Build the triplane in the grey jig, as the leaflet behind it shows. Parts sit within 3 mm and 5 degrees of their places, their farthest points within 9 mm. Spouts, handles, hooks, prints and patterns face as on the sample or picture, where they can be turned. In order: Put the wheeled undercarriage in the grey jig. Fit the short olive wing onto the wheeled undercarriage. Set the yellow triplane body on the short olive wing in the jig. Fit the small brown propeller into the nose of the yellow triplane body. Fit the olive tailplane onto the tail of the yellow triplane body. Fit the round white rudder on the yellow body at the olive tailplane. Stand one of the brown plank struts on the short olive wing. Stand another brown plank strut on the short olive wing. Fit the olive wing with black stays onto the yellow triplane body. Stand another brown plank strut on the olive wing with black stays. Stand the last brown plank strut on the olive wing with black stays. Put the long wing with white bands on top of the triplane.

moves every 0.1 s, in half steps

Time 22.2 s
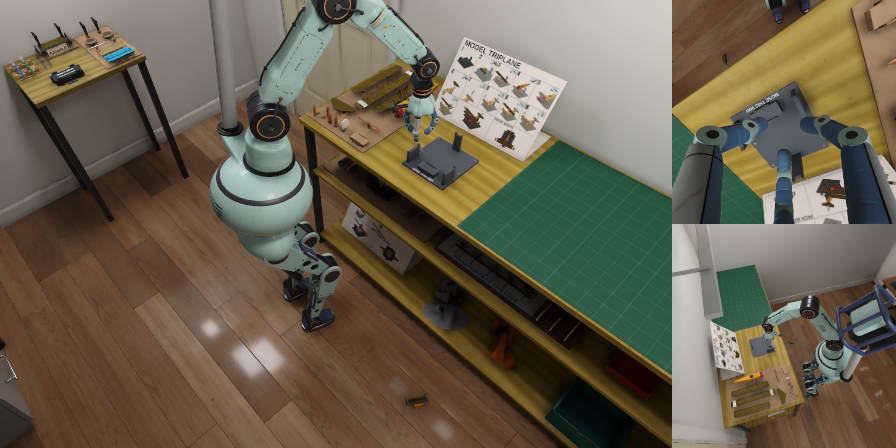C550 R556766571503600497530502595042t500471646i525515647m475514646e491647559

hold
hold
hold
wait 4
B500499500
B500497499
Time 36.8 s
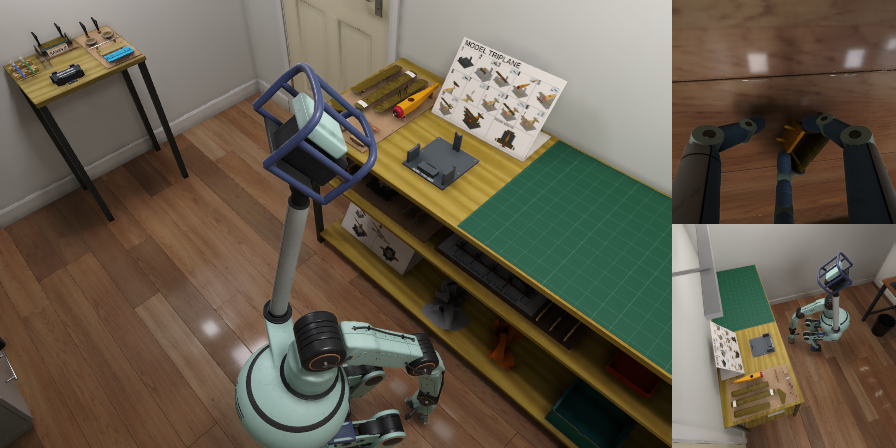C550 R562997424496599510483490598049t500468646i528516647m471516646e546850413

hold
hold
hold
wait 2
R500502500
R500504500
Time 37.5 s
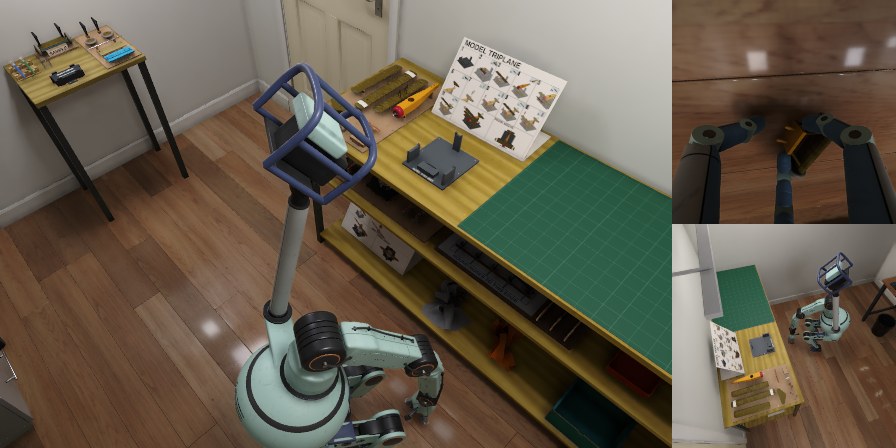C550 R562998424496599511483489598049t500468646i528516647m471516646e545851412

R500504500
hold
hold
Rt500505500i495498500m504498500
hold
Rt500505500i495497500m504498500
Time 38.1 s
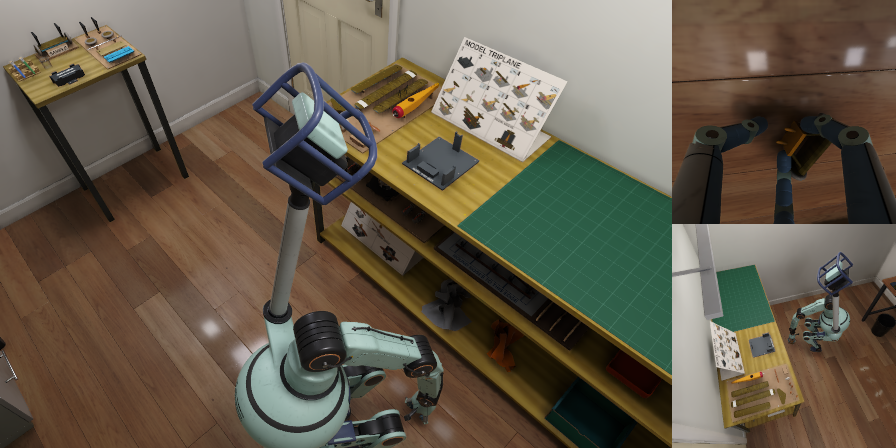C550 R562998424496599511483489598043t500471646i525515647m474515646e545852412

Rt500503500m504498500
Rt500502499i497498498m503498499
Rt500504498i493496497m506497497
hold
Rt500503499i493497498m507497498
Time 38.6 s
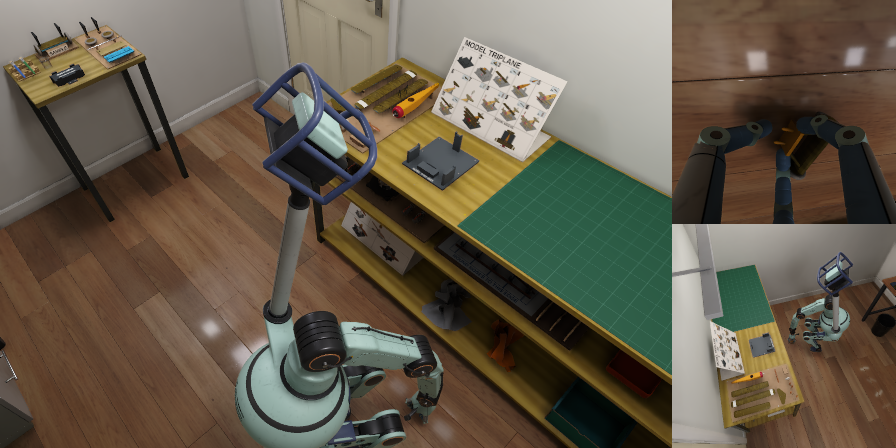C550 R563998424496599511483489598035t500477645i523511646m476512645e545852412

Rt500502500i493498498
hold
hold
R500492500500500502500
R500484500499500504500
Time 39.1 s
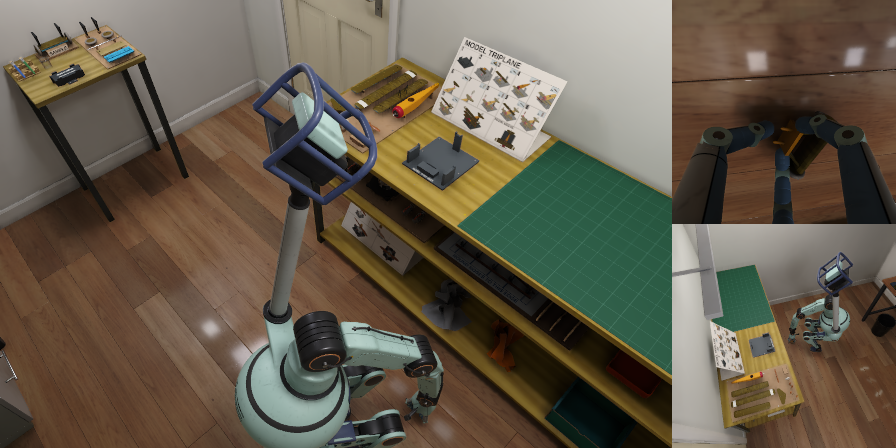C550 R562998424496599511483489598033t500479645i523510646m476511646e545851412

R502478500499500506500
R500476500498500508500
R500478500498500508500
R500480500497500505500
R500488498
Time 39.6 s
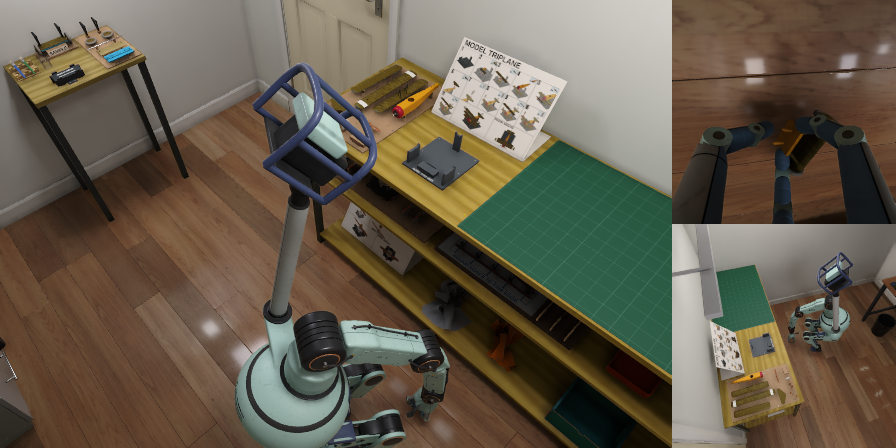C550 R562992424490599509484490598033t500479645i523510646m476511646e550845413

hold
R500500500
hold
hold
hold
R502494498502504502500
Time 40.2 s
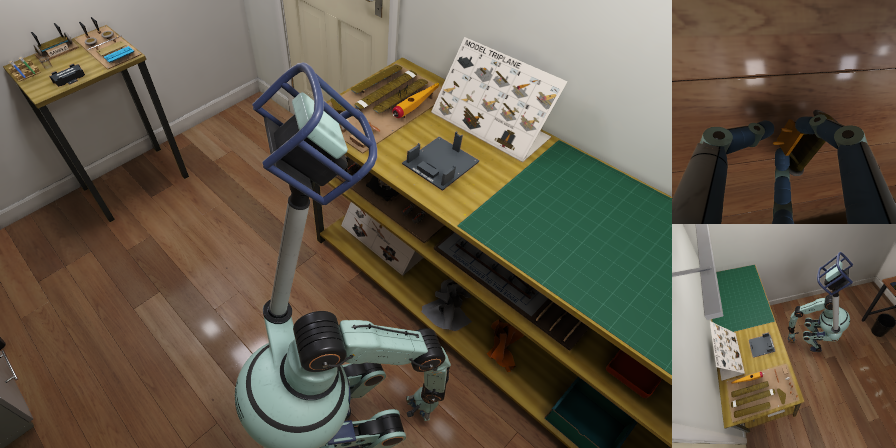C550 R563992424490599508484490598033t500479645i523510646m476511646e550845414

R505488495501510504500
R510480492499518504500
R512474490499522506500
R515464487498528508500
R516458485498532510500
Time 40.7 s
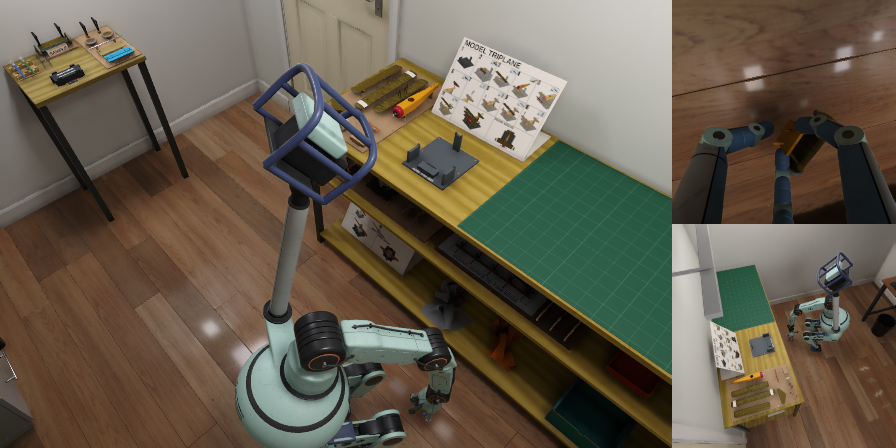C550 R565985422487599510502490599033t500479645i523510646m476511646e554839412

R518456483500534510500
R516456483500536510500
R516454483500536510500
R514452485500536510500
R513452487498536510500
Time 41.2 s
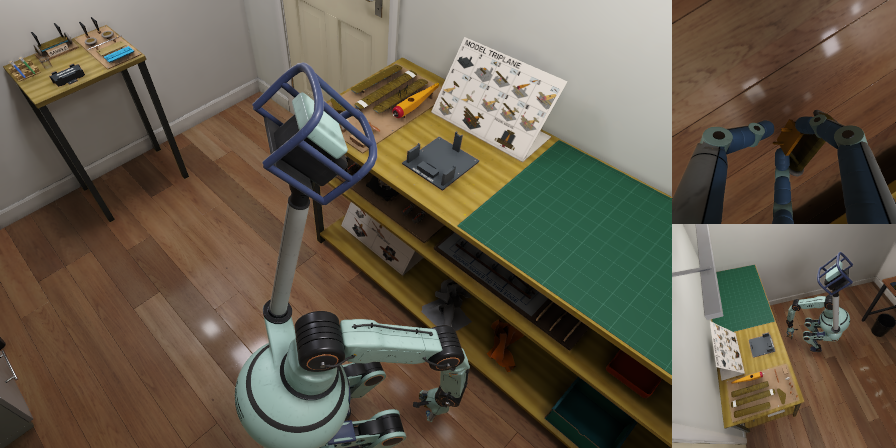C550 R570973417482597515535492593033t500479645i523510646m476511646e561827407

R513452487498536510500
R511452486500536510500
R512454484500536510500
R511452486500534510500
R511452488500534510500
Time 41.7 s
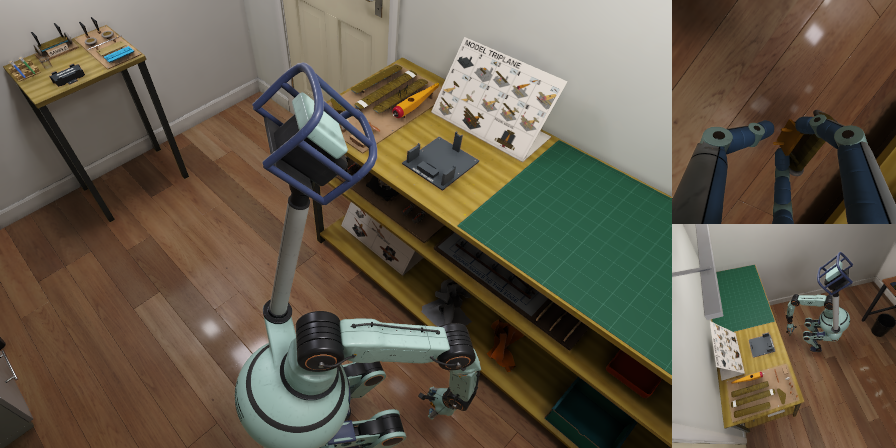C550 R573960414480596521565497576033t500479645i523510646m476511646e566815402

R509452488500536510500
R509450488500536510500
R509452488502536511500
R508452490502536511500
R508452490502534511500
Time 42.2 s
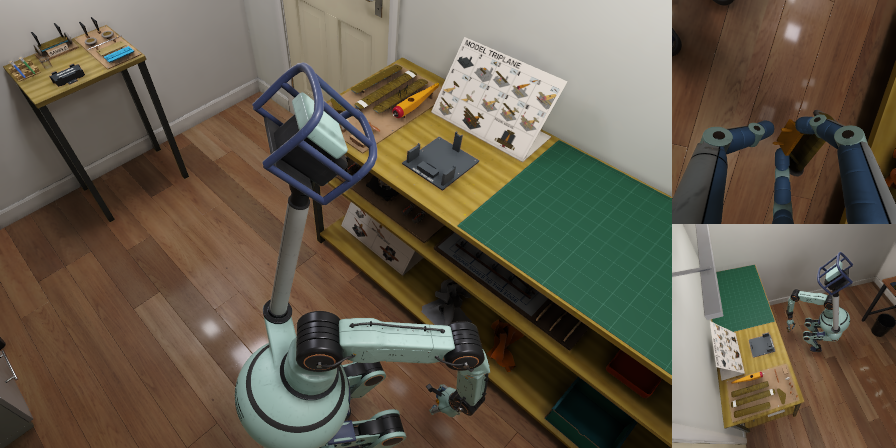C550 R575947411480594529587504549033t500479645i523510646m476511646e569803397

R508450490502534511500
R508452492502536511500
R508452492502536511500
R508450492502534511500
R508450492502534511500
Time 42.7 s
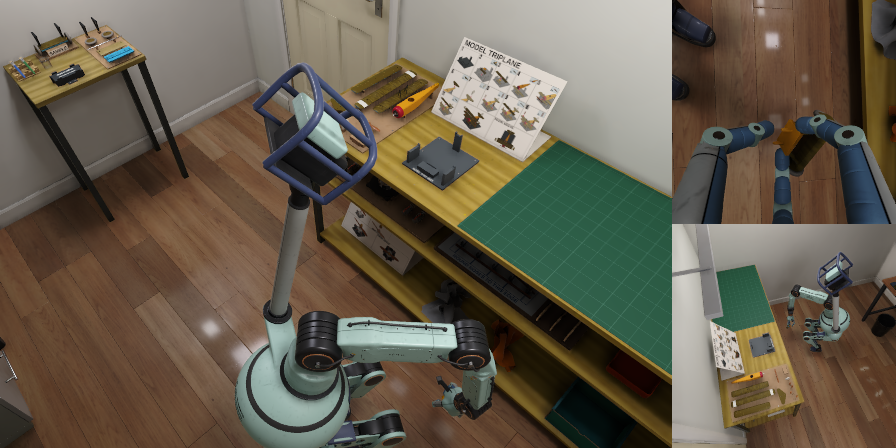C550 R578933408482591537598512519033t500479645i523510646m476511646e570791392

R506452491502536511500
R506452491504536511500
R508452490504536511500
R510452492504534511500
R508452493504534511500
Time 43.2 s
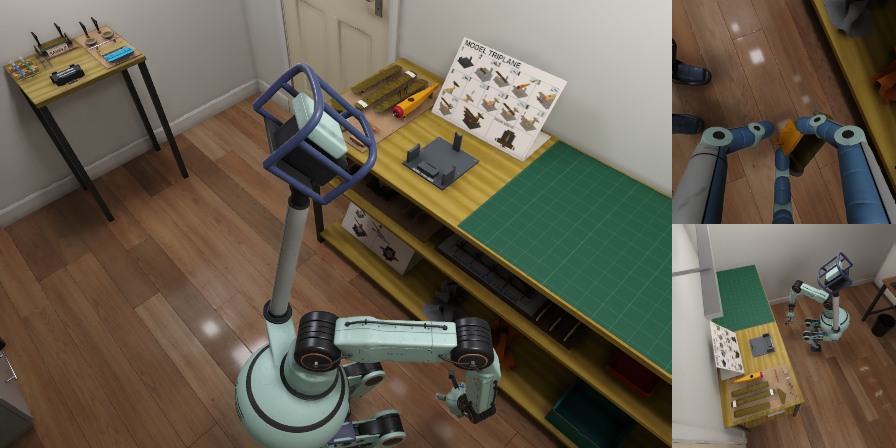C550 R580920406486589544597522486033t500479645i523510646m476511646e569780387

R508452492504536511500
R508454492504534509500
R508452492506534510500
R508452493506536510500
R510454492506536510500
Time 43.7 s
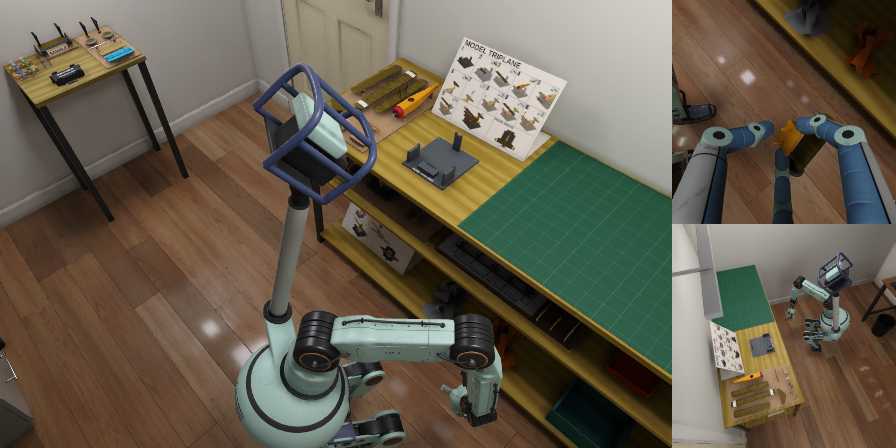C550 R582906404495585552584532456033t500479645i523510646m476511646e567769383

R510452492506534510500
R510452492506534510500
R508454490508536510500
R510454490508536510500
R510454490508534508500
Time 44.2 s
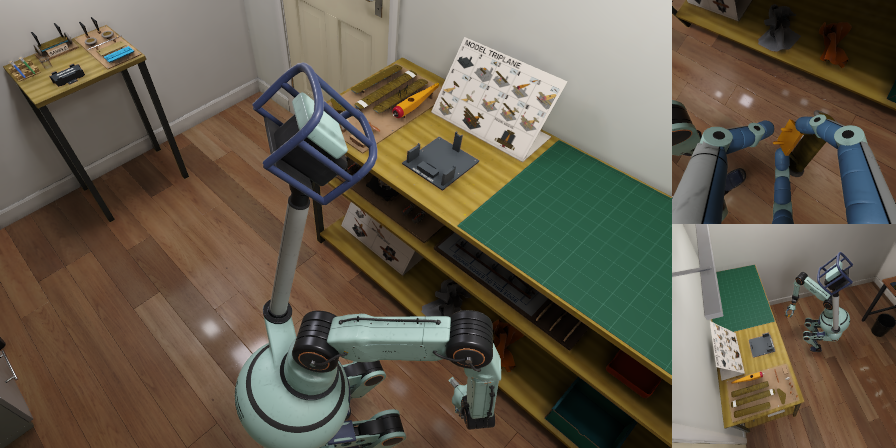C550 R585893401506582557562542434033t500479645i523510646m476511646e563758379

R510454492508534508500
R510454490510534508500
R511454488510534508500
R511456488510534508500
R511456488510534508500
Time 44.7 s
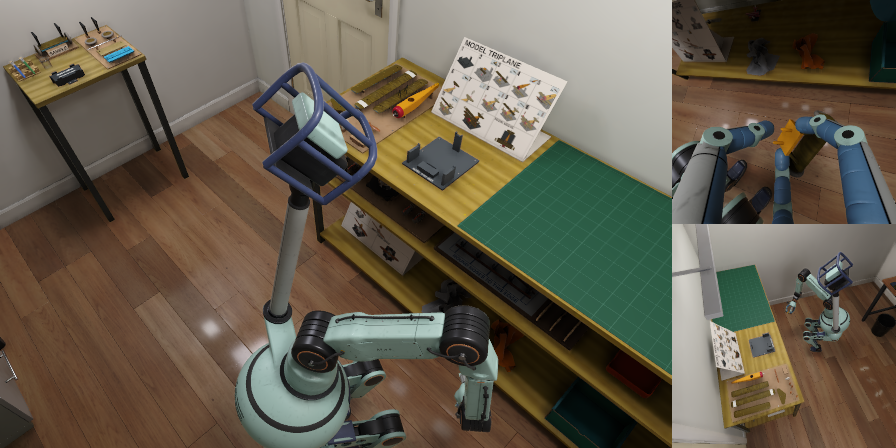C550 R588881399519577561534553422033t500479645i523510646m476511646e559749377

R511454486511534506500
R511454486511534506500
R512456484513534507500
R512456484513534507500
R512456484513534505500
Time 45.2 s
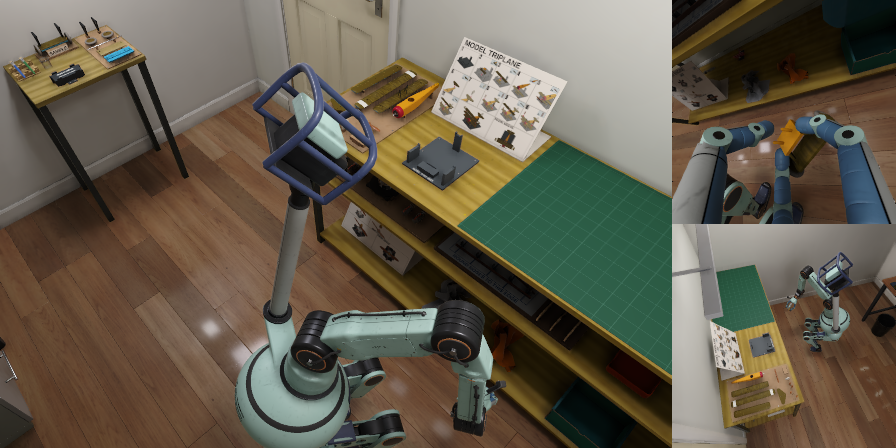C550 R592868395533572560505563422033t500479645i523510646m476511646e553740375

R510456482513534505500
R511454480515534505500
R511456480516534503500
R509456479516534503500
R509454477516534503500
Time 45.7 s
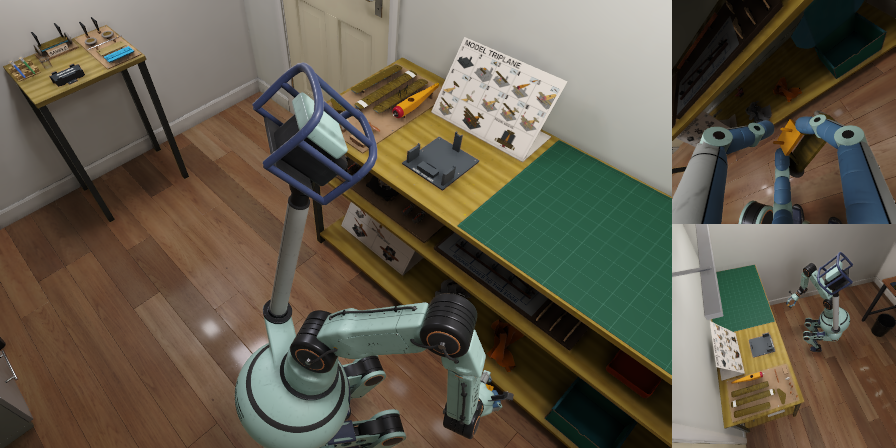C550 R595857390548566557481572433033t500479645i523510646m476511646e547732374

R509454475516532501500
R509456475516532501500
R510456474516534501500
R508456473516534500500
R506456473516532500500
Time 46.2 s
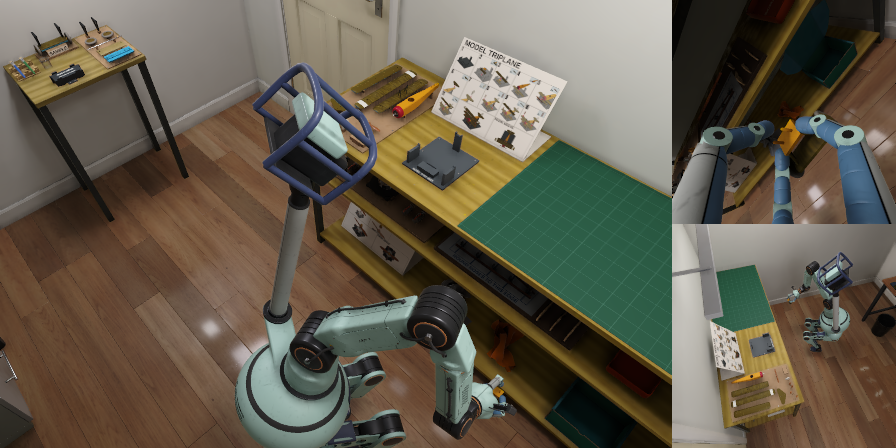C550 R598843382565558548460581456033t500479645i523510646m476511646e541724375

R504458472516530500500
R503464476515526499500
R502472480513520497500
R501480486509514498500
R502488490504510499500
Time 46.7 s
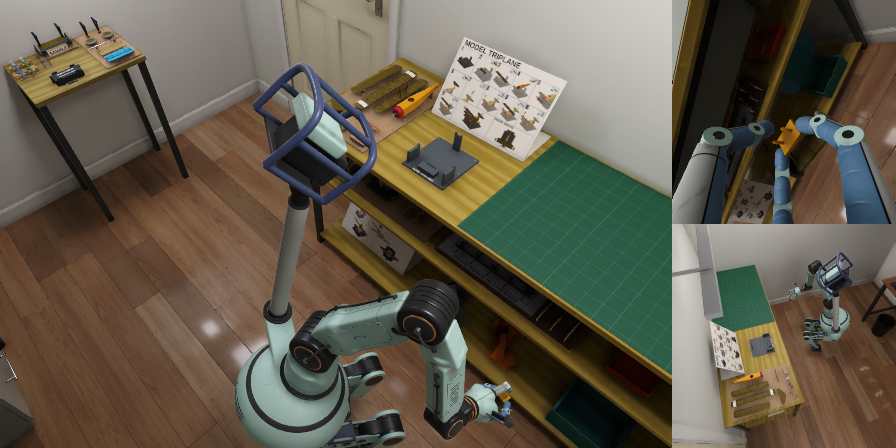C550 R599834376575552540454585476033t500479645i523510646m476511646e536720375

R501492494
hold
R500500500
hold
hold
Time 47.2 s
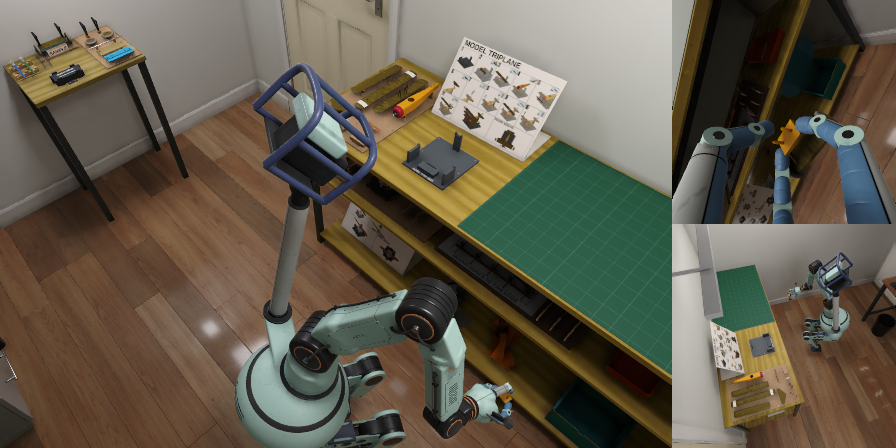C550 R599833375577551539453586478033t500479645i523510646m476511646e535719376

R500496500
R500488500e496490501
R498478500e496480501
R498468500e494470499
R500460500e492462498
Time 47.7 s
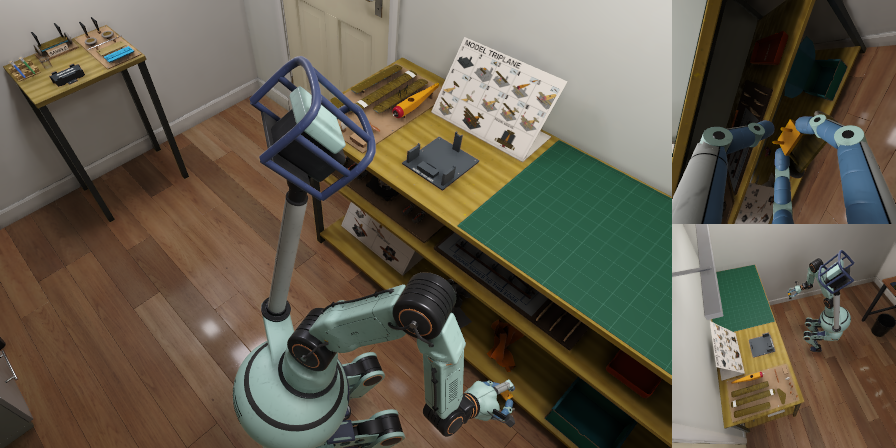C550 R599827375577551539454586478033t500479645i523510646m476511646e534715376

R500452500e488456499
R500444500e484450500
R500444502e486450499
R500452502e493454494
R500456500e495456493
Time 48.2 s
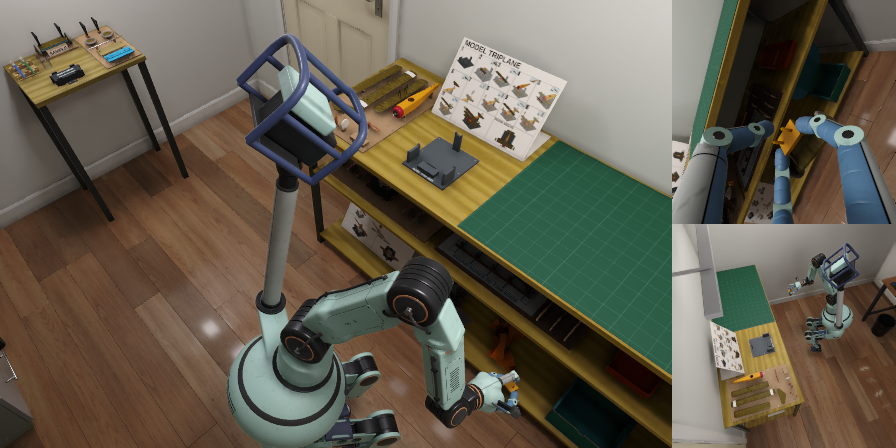C550 R599813375577551539454586478033t500479645i523510646m476511646e530701376

R500456498e495458493
R500458500e495458493
R502456500e497458495
R502458500e499460494
R500460500e499460494
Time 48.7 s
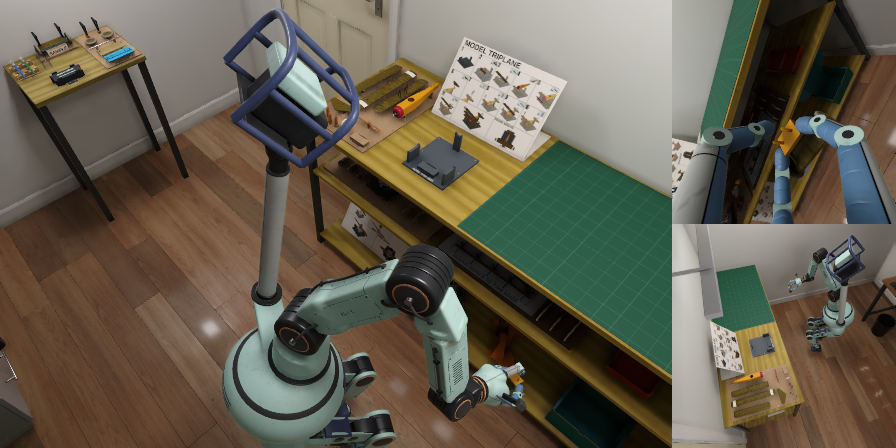C550 R599801375577551539454586478033t500479645i523510646m476511646e529689374

R500458500e497458495
R500456500e497458497
R502456500e497458497
R502456500e498458498
R500460500e501460496
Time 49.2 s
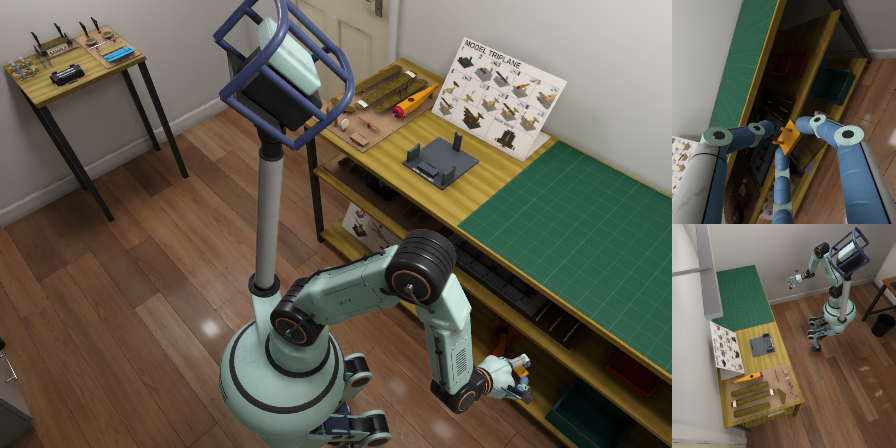C550 R599789375577551539454586478033t500479645i523510646m476511646e528678373

R500456500e498456498
R500456500e498458498
R502456500e498458498
R502458500e500458498
R500460502e503460497
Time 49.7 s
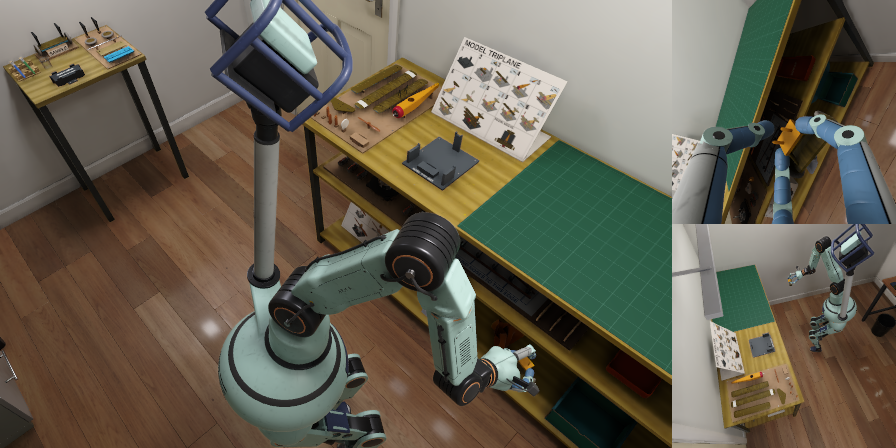C550 R599778375577551539454586478033t500479645i523510646m476511646e528666373

R500458502e503458495
R500456500e504456493
R500462500e508460490
R500472500e515466487
R500482500e511478488
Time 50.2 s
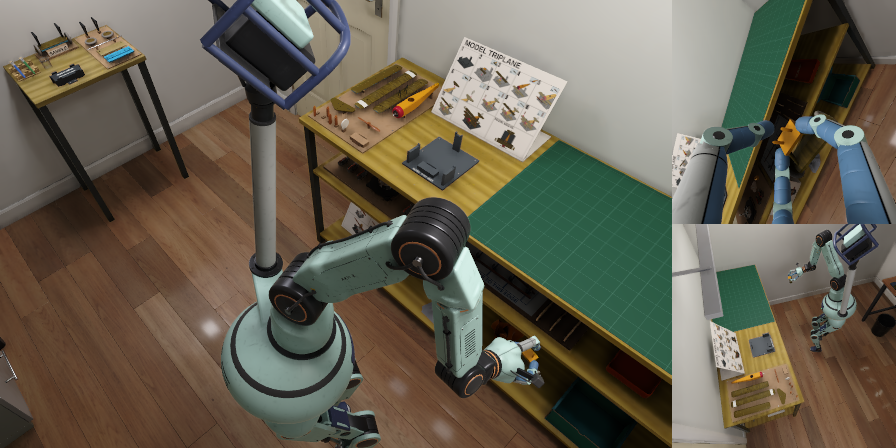C550 R599768375577551539454586478033t500479645i523510646m476511646e530654371

R498492498e503490495
hold
hold
hold
hold
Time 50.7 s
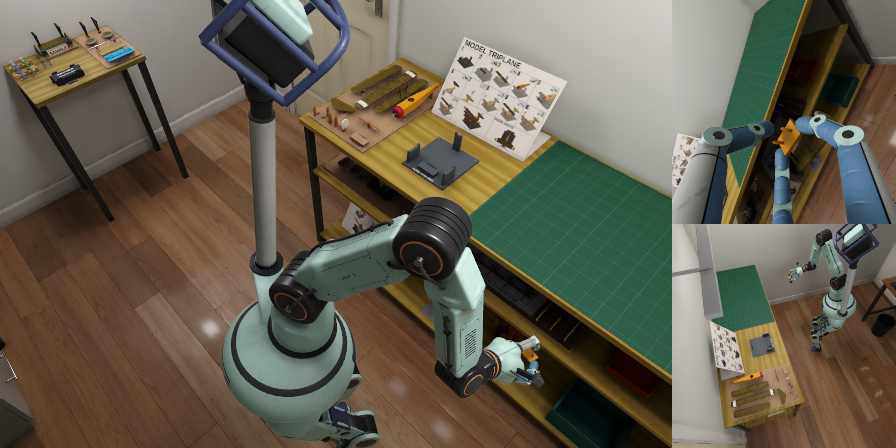C550 R599768375577551539453586478033t500479645i523510646m476511646e531653370

hold
hold
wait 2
B500502500
B501504501
B501505502
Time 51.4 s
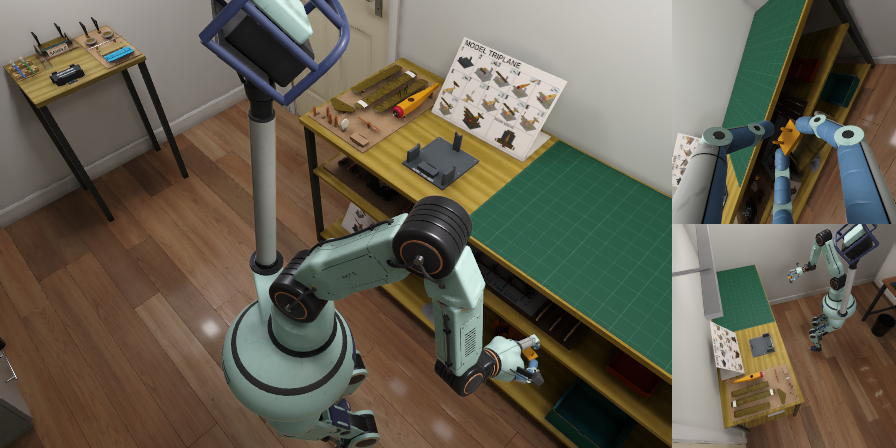C550 R599767376577551539454586478033t500479645i523510646m476511646e531653371

B501506502
R500500500 B501508502
B502509502
B502509502
B502510502
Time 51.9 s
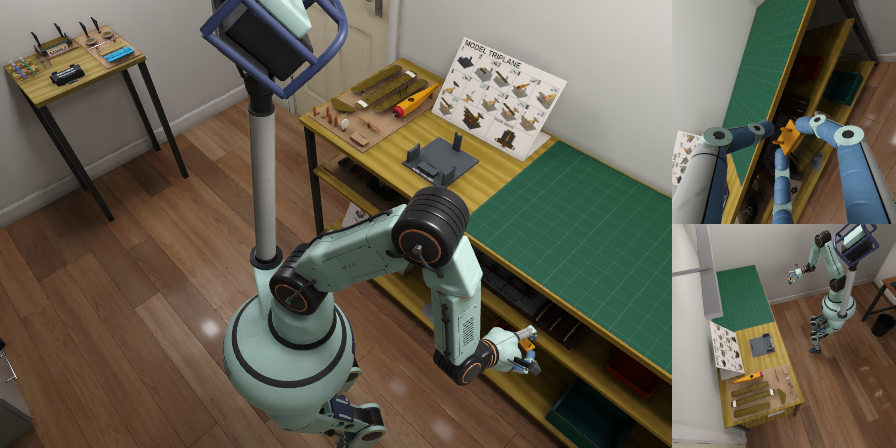C550 R599768382576551539454586478033t500479645i523510646m476511646e530653376

B501510502
B501510503
B502509503
B502509502
B502508502
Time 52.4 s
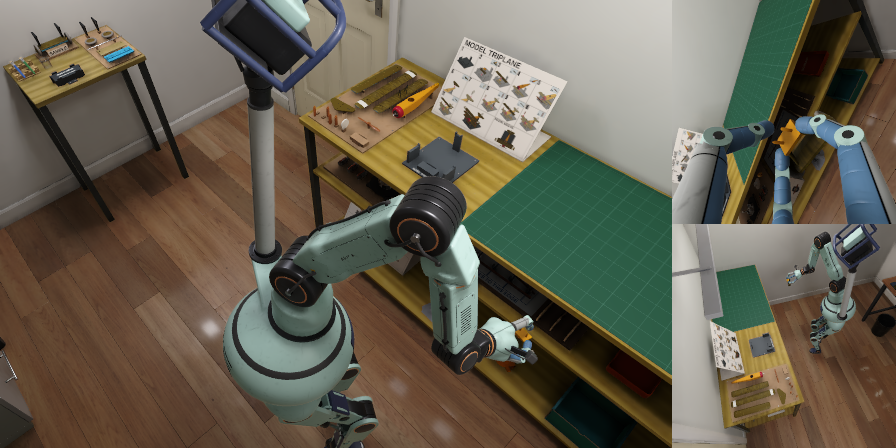C550 R598768388576551540454586477033t500479645i523510646m476511646e530653381

B501507502
B501506501
B501505501
hold
hold
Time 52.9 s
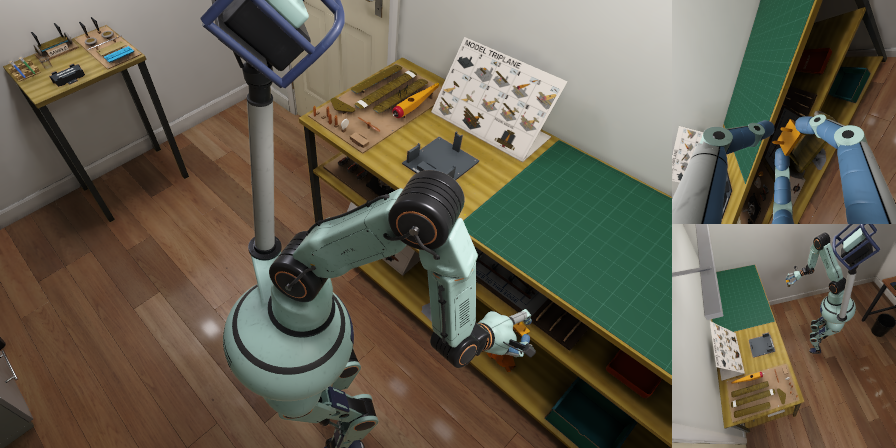C550 R598768391576551540454586477033t500479645i523510646m476511646e530653385

B500501500
B500502500
B500504501
B501505502
B501507502
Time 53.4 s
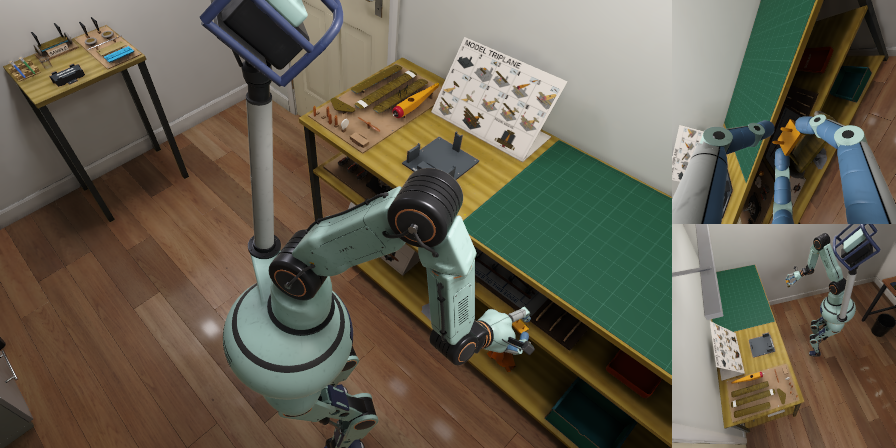C550 R598768393576551541454586477033t500479645i523510646m476511646e530653386

B502508502
B502509502
B502509502
B501510502
B501510503
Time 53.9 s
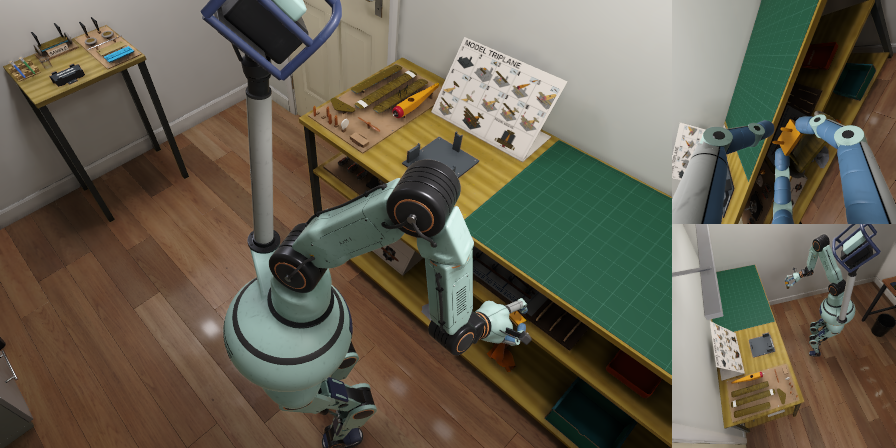C550 R597768399575551541454586477033t500479645i523510646m476511646e529653391

B502510503
B502510502
B502509502
B501508502
B501506502
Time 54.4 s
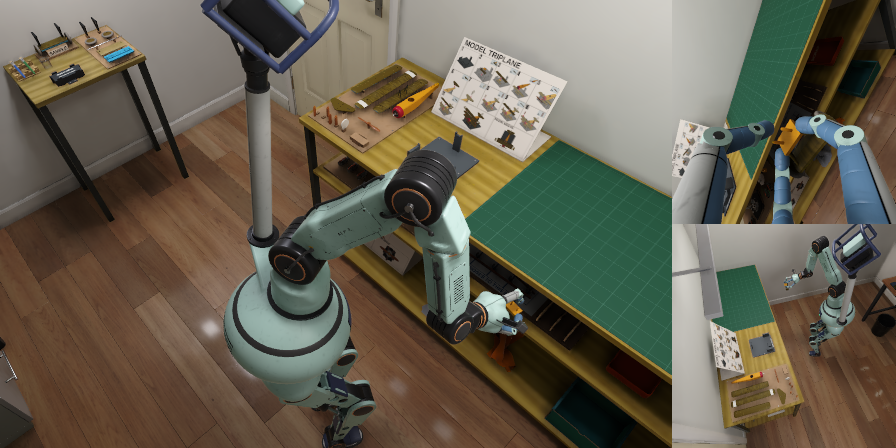C550 R597768405575551542454586476033t500479645i523510646m476511646e529653397

B501505501
B501504501
B501503501
hold
B500501500
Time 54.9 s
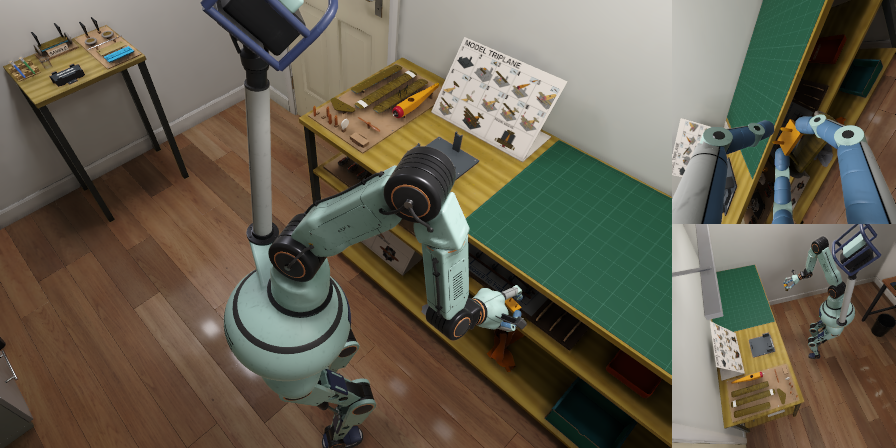C550 R597768407575551542455586476033t500479645i523510646m476511646e529653399

B500502500
B500504501
B501505501
B501507502
B501508502
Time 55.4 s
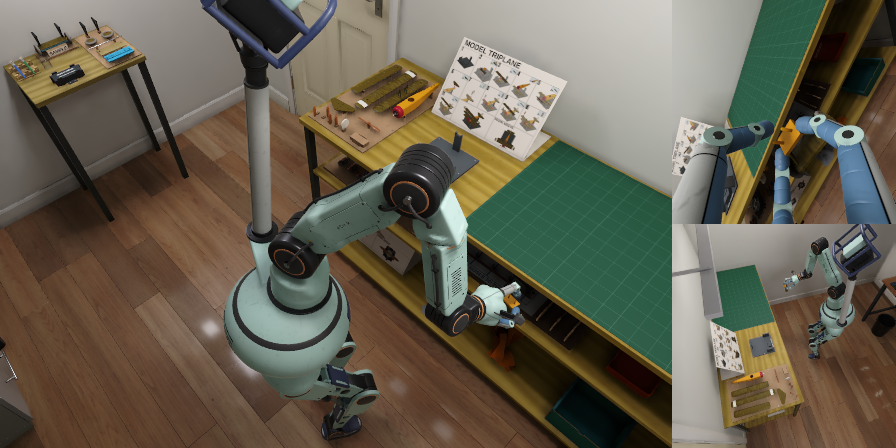C550 R596768410575551542455586476033t500479645i523510646m476511646e528653402

B502509502
B502509502
B502510503
B502510503
B502510502
